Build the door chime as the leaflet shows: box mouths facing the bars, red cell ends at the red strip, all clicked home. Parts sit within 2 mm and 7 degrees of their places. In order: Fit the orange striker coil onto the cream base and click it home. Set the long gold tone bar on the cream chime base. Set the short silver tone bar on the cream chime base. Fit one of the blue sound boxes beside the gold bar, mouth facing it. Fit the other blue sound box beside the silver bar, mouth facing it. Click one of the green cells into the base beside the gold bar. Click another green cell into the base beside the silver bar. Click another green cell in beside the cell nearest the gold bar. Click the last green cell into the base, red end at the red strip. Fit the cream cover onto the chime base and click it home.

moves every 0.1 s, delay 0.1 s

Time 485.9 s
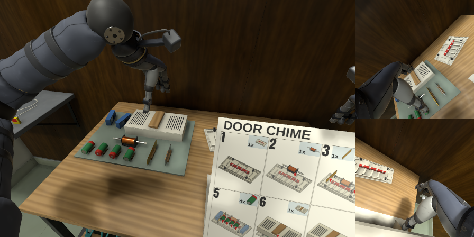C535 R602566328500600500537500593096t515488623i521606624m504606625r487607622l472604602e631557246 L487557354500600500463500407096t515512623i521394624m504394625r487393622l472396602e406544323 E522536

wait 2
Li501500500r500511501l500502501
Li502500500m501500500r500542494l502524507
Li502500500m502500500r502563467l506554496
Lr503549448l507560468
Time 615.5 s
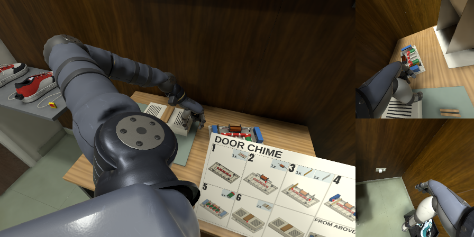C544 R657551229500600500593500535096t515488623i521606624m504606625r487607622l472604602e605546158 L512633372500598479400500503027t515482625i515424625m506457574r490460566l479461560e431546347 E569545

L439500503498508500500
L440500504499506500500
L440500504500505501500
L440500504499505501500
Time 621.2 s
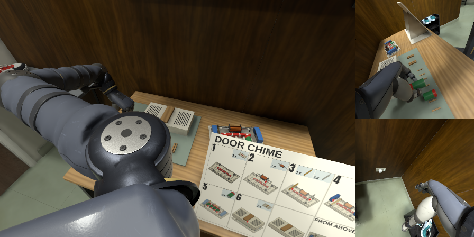C544 R657551229500600500593500535096t515488623i521606624m504606625r487607622l472604602e605546159 L448631376492597475404499528010t515473625i515439625m506456563r490458556l478459551e415555328 E569545

L561500497500496499500
L562500497500497499500
R500500500 L562500497500497499500
L562500497500496500500
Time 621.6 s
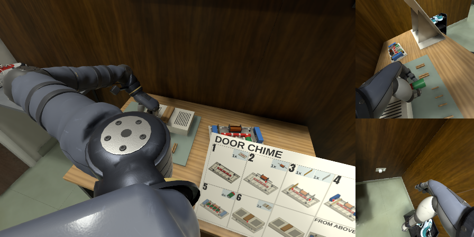C544 R657551229500600500594500535096t515488623i521606624m504606625r487607622l472604602e605546159 L478631375494597475403500522011t515473625i515439625m506456563r490458556l478458551e420556335 E569545

L562500497500496500500
L562500497500496499500
L562500497501496499500e526495527
L562500497501497499500
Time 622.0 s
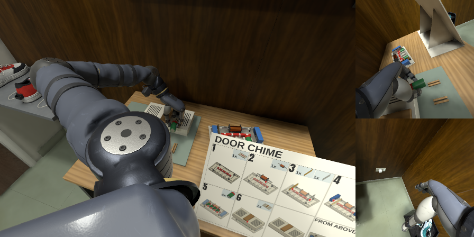C544 R657551229500600500594500535096t515488623i521606624m504606625r487607622l472604602e605546159 L501631373495596474401500517011t515473625i515439625m506456563r490458556l478458551e426555342 E569545

L562500497500497500500
R500500499 L562500497500496500500
R500500499 L562500497501496499500
L562499497501497499500
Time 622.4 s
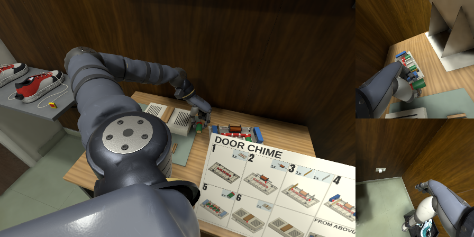C544 R657551229500600500594500535096t515488623i521606624m504606625r487607622l472604602e605546158 L528632372496596474401499512011t515473625i515439625m506456563r490458556l478458551e441554354 E569545

L561499497501497500500
L561501497501496500500
L559504497500496499500
L544514498
